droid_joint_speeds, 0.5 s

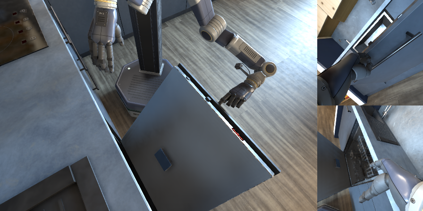R joints -84 65 47 100 -67 -96 2, 423 67 937, 0 0 -100, 100 0 0, 96, tips 15 -12 123, 21 106 124, 4 106 125, -13 107 122, -28 104 102. L joints 90 36 -37 38 93 -96 -118, 361 498 637, 53 -32 -79, -59 54 -61, 0, tips 33 -78 95, 29 -108 122, 6 -40 64, -10 -37 59, -22 -38 55. Torso joints 451. Camera 792 311 1348, -46 -14 -88, -23 97 -3

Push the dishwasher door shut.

[0.00, 0.00, 0.00, 0.00, 0.00, 0.00, 0.00, 0.00, 0.000, 0.000, 0.000, 0.000, 0.000, 0.000, 0.000, 0.000, 0.000, 0.000, 0.000, 0.000, 0.000, 0.000, 0.000, -0.09, -0.24, -0.05, 0.70, 0.02, 0.19, 0.52, 1.00, 0.000, 0.000, 0.000, 0.001, -0.003, -0.001, 0.000, 0.000, 0.000, 0.000, 0.000, 0.000, 0.000, 0.000, 0.000, 0.000]
